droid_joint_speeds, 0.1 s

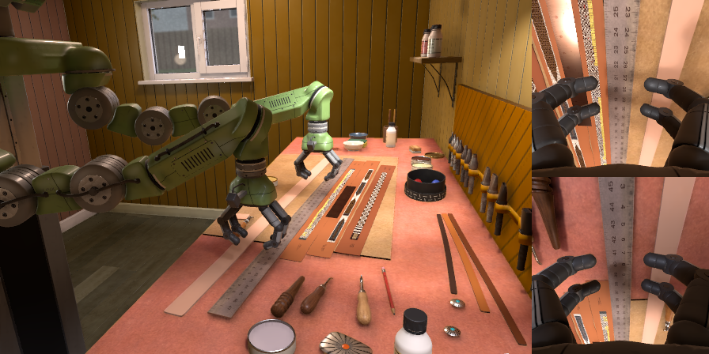R joints -21 41 42 34 111 158 -44, 616 12 68, 0 0 -100, -100 6 0, 53, tips 18 -34 134, 18 34 134, -18 34 134, -18 -34 134. L joints 27 69 18 16 135 128 104, 649 482 66, 0 -1 -100, -100 7 0, 51, tips 18 34 133, 18 -33 133, -18 -33 133, -18 34 133. Torso joints 581. Camera 893 -672 433, -32 90 -29, 94 33 -4

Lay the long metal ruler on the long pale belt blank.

[-0.01, 0.04, 0.01, -0.03, -0.06, 0.06, -0.05, 0.58, 0.000, 0.000, 0.000, 0.000, 0.000, 0.000, 0.000, 0.000, 0.000, 0.000, 0.000, 0.000, 0.00, 0.08, -0.10, 0.05, -0.02, 0.04, -0.03, 0.59, 0.000, 0.000, 0.000, 0.000, 0.000, 0.000, 0.000, 0.000, 0.000, 0.000, 0.000, 0.000, -0.065]
